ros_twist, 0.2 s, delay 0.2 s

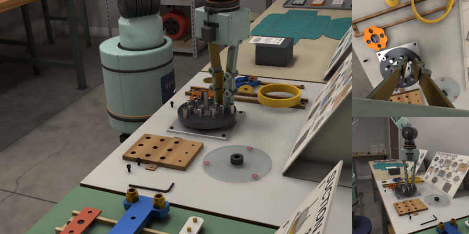R 536 -482 893, 0 0 -100, 91 -41 0, 20. Base. Camera 934 -1604 1413, -39 81 -43, 91 41 -6

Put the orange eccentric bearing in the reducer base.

twist: {linear: {x: 0.000, y: 0.000, z: 0.032}, angular: {x: 0.00, y: 0.00, z: 0.00}}
gripper: {position: 0.016}
cmd_vel: {linear: {x: 0.000, y: 0.000}, angular: {z: 0.00}}
